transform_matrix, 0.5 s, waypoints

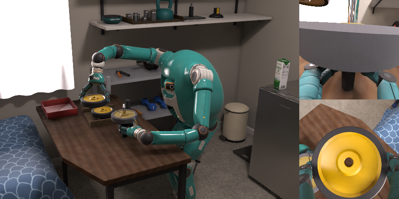R 644 52 231, 26 33 -91, 77 -64 -2, 126, tips 0 -81 142, 12 80 142, -12 80 143. L 498 133 73, 11 -99 -9, -99 -11 1, 25, tips 0 22 145, 12 -20 146, -12 -21 146. Base. Camera 1175 1773 893, -43 -84 -35, -89 45 1
right matrix: 0.583 0.771 0.257 0.644 0.695 -0.637 0.335 0.052 0.421 -0.017 -0.907 0.231; gripper: 0.126; thumb: 0.000 -0.081 0.142; index: 0.012 0.080 0.142; middle: -0.012 0.080 0.143
left matrix: 0.020 -0.994 0.110 0.498 -0.092 -0.111 -0.990 0.133 0.996 0.010 -0.094 0.073; gripper: 0.025; thumb: 0.000 0.022 0.145; index: 0.012 -0.020 0.146; middle: -0.012 -0.021 0.146
base: 0.000 0.000 0.000

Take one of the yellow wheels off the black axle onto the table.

right matrix: 0.654 0.697 0.295 0.704 0.630 -0.717 0.299 0.022 0.420 -0.009 -0.908 0.136; thumb: 0.000 -0.056 0.150; index: 0.012 0.059 0.149; middle: -0.012 0.059 0.150
left matrix: 0.021 -0.994 0.110 0.498 -0.093 -0.111 -0.989 0.134 0.995 0.011 -0.094 0.073; gripper: 0.011; thumb: 0.000 -0.002 0.134; index: 0.012 0.000 0.138; middle: -0.012 -0.001 0.138
